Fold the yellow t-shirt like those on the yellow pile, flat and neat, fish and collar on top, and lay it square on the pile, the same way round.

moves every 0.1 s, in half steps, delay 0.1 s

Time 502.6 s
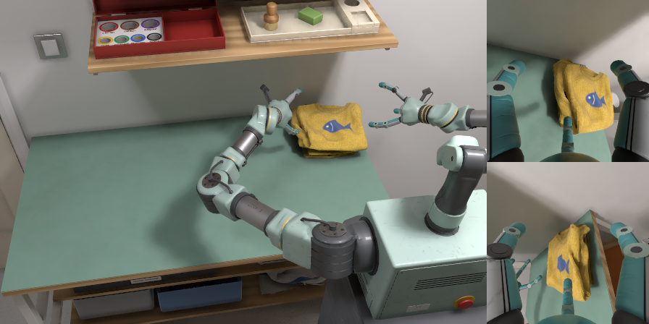C545 R620765586439538570519592466140t500422647i568539647m433539647e701712499 L534764577536548580551418526141t500579647i568461647m432461647e482744468

L496540501501506506500
L498538500501506506500
L498536500499506506500
L498532500501506506500
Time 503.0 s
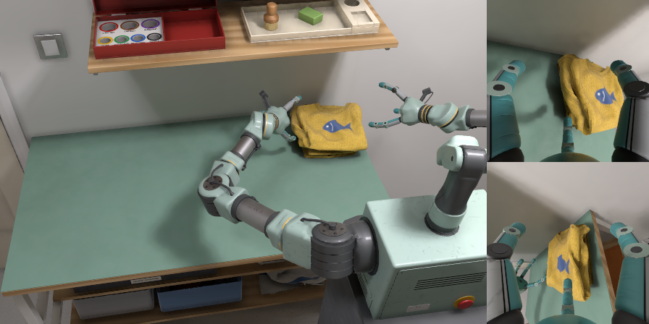C545 R620765586439538570519592466140t500422647i568539647m433539647e701712499 L534771578538549578555420524141t500579647i568461647m432461647e483747467

L500530500501506504500
L500526500501504504500
L502520500500504502500
hold
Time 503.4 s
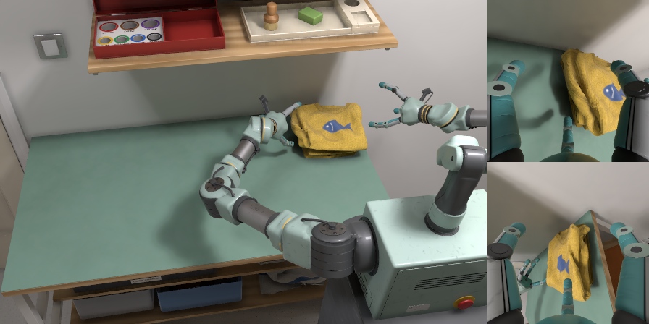C545 R620765586439538570519592466140t500422647i568539647m433539647e701712499 L533777578539550577558422522141t500579647i568461647m432461647e484749468

L500504498
hold
hold
hold
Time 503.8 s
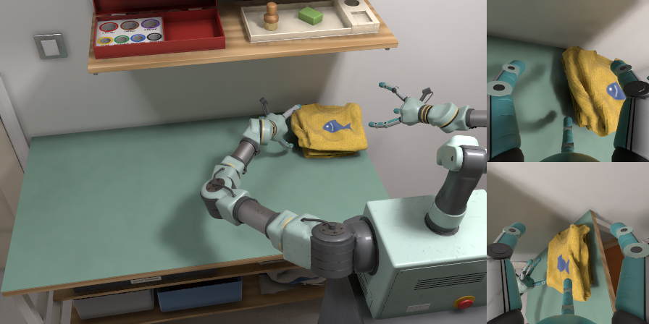C545 R620765586439538570519592466140t500422647i568539647m433539647e701712499 L533779579540551577559422521141t500579647i568461647m432461647e484750468

hold
L504496497
L506496497
L509496496
L510496498
L512496498
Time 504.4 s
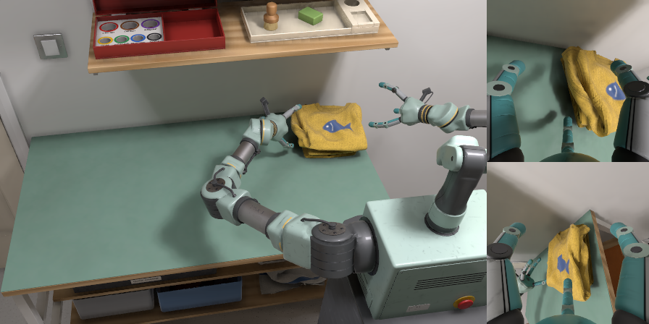C545 R620765586439538570519592466140t500422647i568539647m433539647e701712499 L534779579540551577559422521141t500579647i568461647m432461647e484750468

L514496498
L514496498
L516496497
L514496499
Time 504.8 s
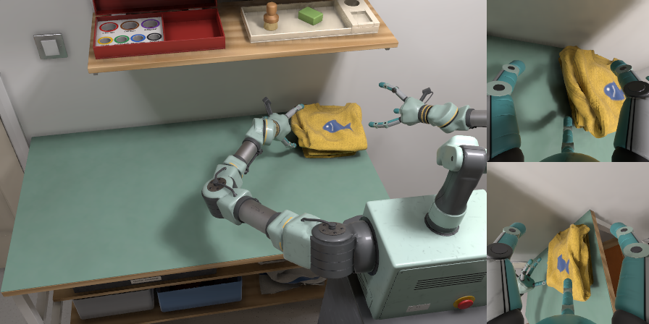C545 R620765586439538570519592466140t500422647i568539647m433539647e701712499 L536779579540551577559422521141t500579647i568461647m432461647e485750468

L516496499
L516496499
L516496497
L516496497500500502500m500501500e508494511
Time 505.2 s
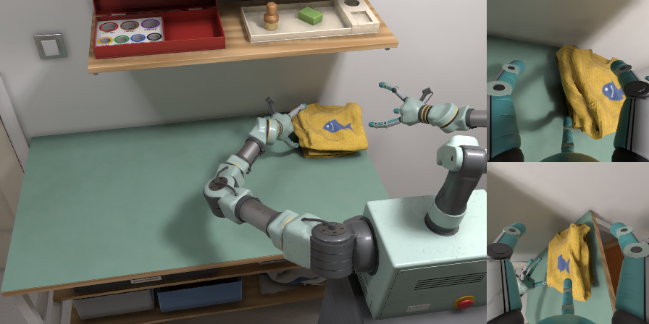C545 R620765586439538570519592466140t500422647i568539647m433539647e701712499 L538779579540551577559422521141t500579647i568461647m433460646e486750469

L516496499
L514496499
L512498500m500502500
L510496498
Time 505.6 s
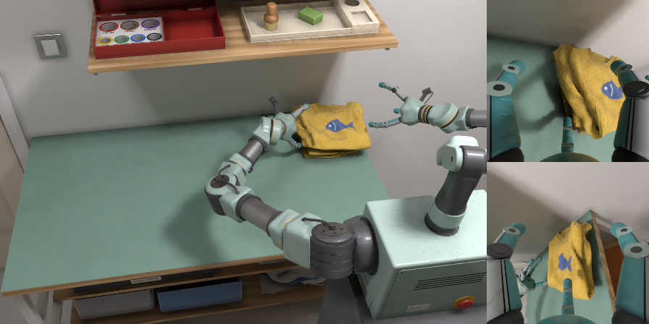C545 R620765586439538570519592466140t500422647i568539647m433539647e701712499 L541779579539551576559422521141t500579647i568461647m432460646e487750471

L510496498
L504496497
L497496496m500501501
L489496496
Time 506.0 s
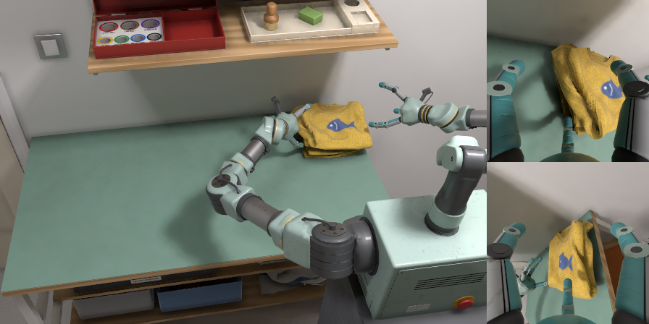C545 R620765586439538570519592466140t500422647i568539647m433539647e701712499 L542779579539551576559423521141t500579647i568461647m432461646e488750471

L487496494
L485496495m501500500
L485496495
L485496497
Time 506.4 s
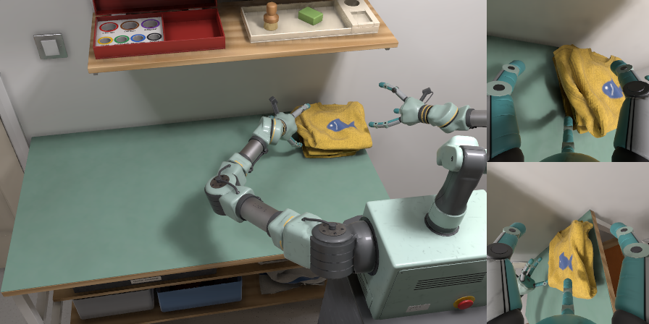C545 R620765586439538570519592466140t500422647i568539647m433539647e701712499 L541778579539551577559422521141t500579647i568461647m432462647e487749470

L485496497
L487496496
L487496496
L489496496
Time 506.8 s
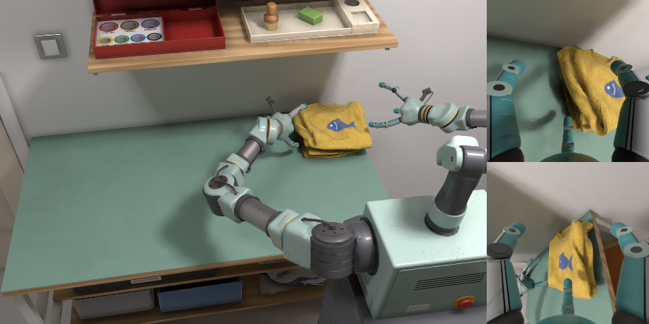C545 R620765586439538570519592466140t500422647i568539647m433539647e701712499 L538778579539551577559422521140t500579647i568461647m433462647e486749469

hold
hold
hold
hold
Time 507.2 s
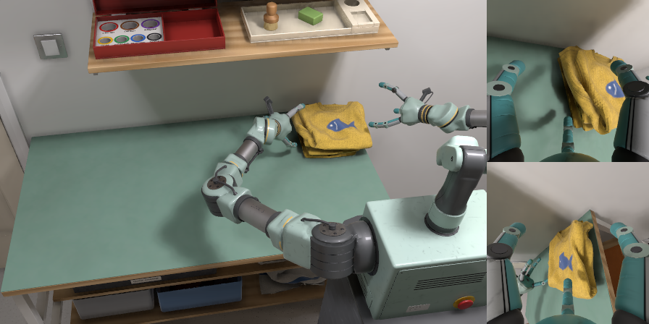C545 R620765586439538570519592466140t500422647i568539647m433539647e701712499 L536778579539551577559422521140t500579647i568461647m433462647e485749469

Lt500490504i495502502m504502502
Lt500466509i484507507m514508507
Lt500438506i461519510m539523509
Lt500419491i455522507m541524507
Lt500425476i462519502m534520503
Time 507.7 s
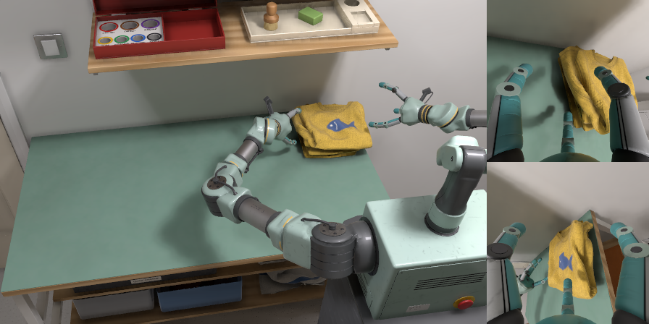C545 R620765586439538570519592466140t500422647i568539647m433539647e701712499 L536778579539551577559422521095t500544656i553468653m447470653e485749469

Lt500449474i478511499
Lt500478485m507505500
Li494503499m508505499
Lt500498499
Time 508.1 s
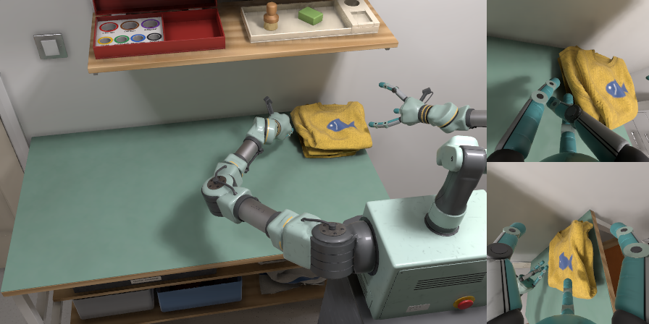C545 R620765586439538570519592466140t500422647i568539647m433539647e701712499 L536778579539551577559422521036t500468631i516486656m479489657e485749469

Rt500508503i496498502m504498502 Lm504502499
Rt500532509i485493507m514491507 Lm502501499
Rt500562507i461481510m537478510
Rt500581492i454478507m543475507
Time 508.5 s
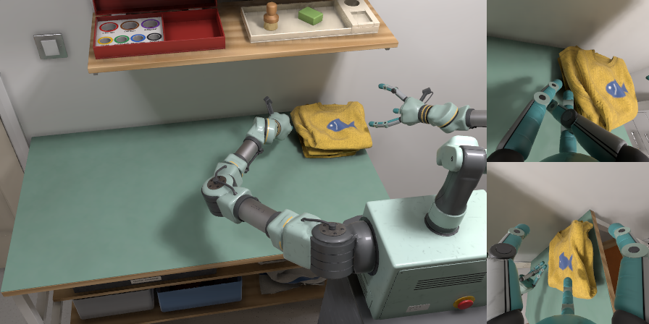C545 R620765586439538570519592466126t500434651i563537649m437536649e701712499 L536778579539551577559422521028t500466630i513488655m487493655e485749469

Rt500576476i459479501m539477502 Lm501501499
Rt500546479i477489499m521487499 Lm495497501
Ri490495499m509495499
Rt500506495i496498499m504497499
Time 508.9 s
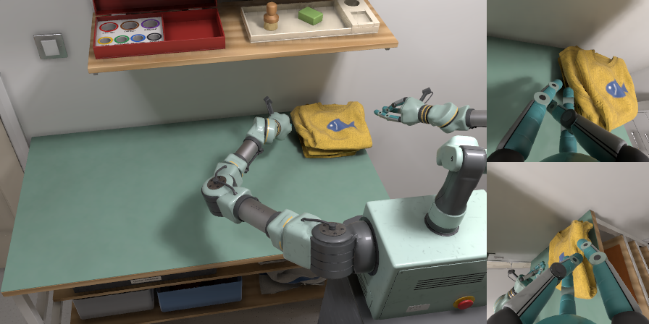C545 R620765586439538570519592466030t500524637i517514656m480511656e701712499 L536778579539551577559422521024t500466630i513488655m492496654e485749469

Rt500506495
R502500500i499499500m502499500 L498498500
R505502505 L492498503500498498500
R508508511502502500500 L487498508500496498500m495497501
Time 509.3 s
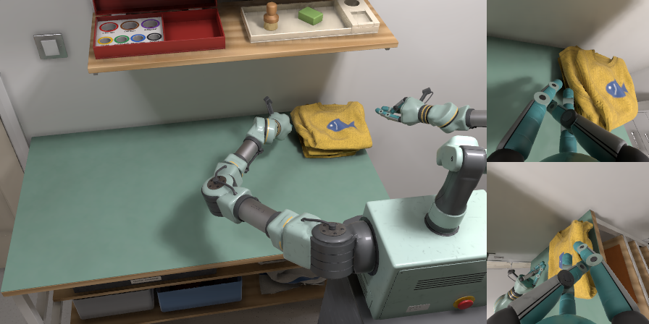C545 R620765586439538570519592467030t500533631i513512655m484508655e701712499 L536778579539551577559422521026t500466630i513488655m490495654e485749469

R511510516502504500500 L482496513501494496500
R512512520504506499500 L480496516501494496500
R512512522504506499500 L479498518501492496500
R512516524504508499500 L479498520501490494500
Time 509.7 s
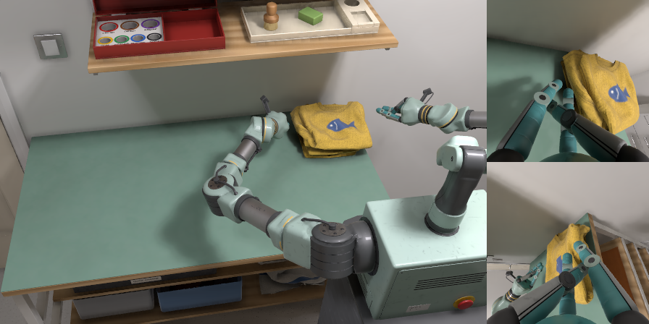C545 R622767589441537571519593467030t500534630i513512656m484508656e700715500 L534778581538550578557421523026t500466630i513488655m490495654e486749469

R515518526504508499500 L479498520501490494500
R513520528506508501500 L480498522501488492500
R514522530506508501500 L480500522503486491500
R510524533506510501500 L482500524502486489500
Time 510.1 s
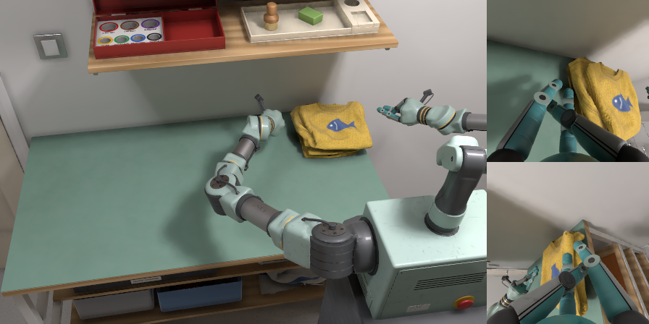C545 R624771594444536575518593469030t500534630i513512656m484508656e699720501 L530778585535549580553419526026t500466630i513488655m490495654e487750471

R508524533506510499500 L484500525502484489500
R504524534506510499500 L484498525502484487500
R500524533506510499500 L486498525504482487500
R498524533506510501500 L490500524504482487500
